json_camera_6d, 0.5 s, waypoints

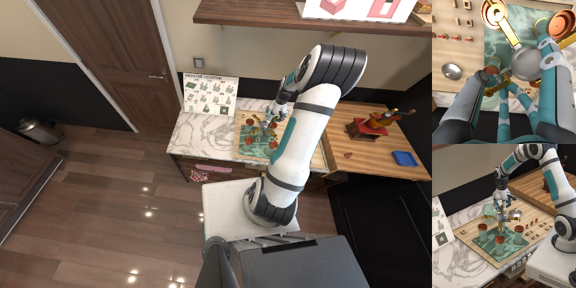R 353 -156 908, 2 50 86, -56 -71 43, 10, tips 0 -14 145, 89 -29 145, 7 10 146, -7 10 146, -89 -29 145. Base. Camera 1792, 0 -50 -86
{"arm": {"position": [0.353, -0.156, 0.908], "rotation": [-0.831, 0.488, -0.267, -0.557, -0.712, 0.428], "gripper": 0.010, "thumb": [0.000, -0.014, 0.145], "index": [0.089, -0.029, 0.145], "middle": [0.007, 0.010, 0.146], "ring": [-0.007, 0.010, 0.146], "little": [-0.089, -0.029, 0.145]}, "base": [0.000, 0.000, 0.000]}

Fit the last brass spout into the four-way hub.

{"arm": {"position": [0.352, -0.150, 0.918], "rotation": [-0.830, 0.489, -0.268, -0.557, -0.712, 0.428], "gripper": 0.000, "thumb": [0.000, 0.002, 0.135], "index": [0.089, -0.029, 0.145], "middle": [0.004, -0.003, 0.139], "ring": [-0.004, -0.002, 0.139], "little": [-0.089, -0.029, 0.145]}, "base": [0.000, 0.000, 0.000]}
